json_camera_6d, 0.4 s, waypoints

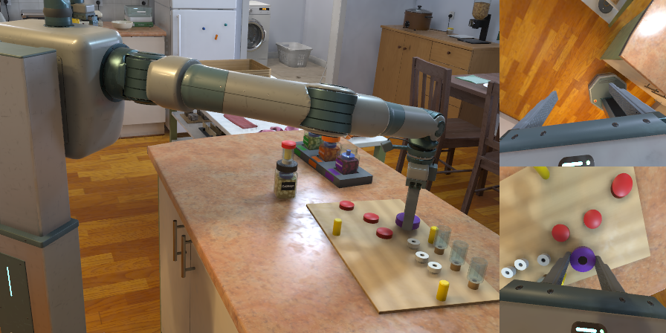R 412 137 1368, -5 92 38, 31 -35 88, 60. L -578 -379 1768, -5 92 38, 91 20 -36, 128. Base. Camera 668, 5 -92 -39
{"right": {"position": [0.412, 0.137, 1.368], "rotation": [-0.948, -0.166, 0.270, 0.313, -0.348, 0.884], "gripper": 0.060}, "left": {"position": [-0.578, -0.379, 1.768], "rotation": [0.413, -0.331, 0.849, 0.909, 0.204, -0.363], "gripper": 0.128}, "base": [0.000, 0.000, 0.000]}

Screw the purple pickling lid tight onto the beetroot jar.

{"right": {"position": [0.377, 0.029, 1.454], "rotation": [-0.988, 0.009, -0.153, -0.145, -0.384, 0.912], "gripper": 0.050}, "left": {"position": [-0.578, -0.379, 1.768], "rotation": [0.413, -0.331, 0.848, 0.909, 0.202, -0.364], "gripper": 0.128}, "base": [0.000, 0.000, 0.000]}
